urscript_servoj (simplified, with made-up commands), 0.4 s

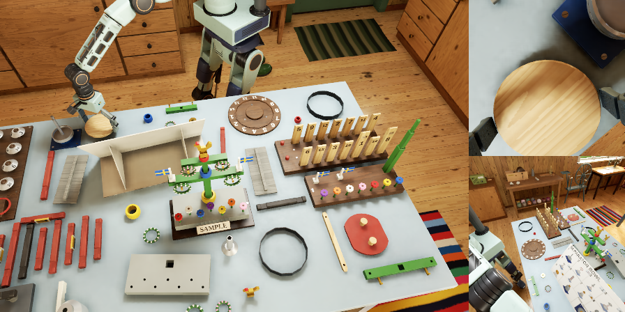R joints 2 81 6 44 -7 55 -26, 700 0 -3, 1 0 -100, 49 -87 0, 138. Torso joints 435. Base. Camera 899 1093 1108, -38 -44 -81, -75 66 0
servoj([0.0378, 1.4133, 0.1049, 0.7624, -0.1286, 0.9652, -0.4615])
rq_move(0)
set_torso([0.435])
set_base([0.000, 0.000, 0.0000])

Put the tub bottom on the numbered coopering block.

servoj([0.0369, 1.4138, 0.1046, 0.7630, -0.1287, 0.9621, -0.4608])
rq_move(33)
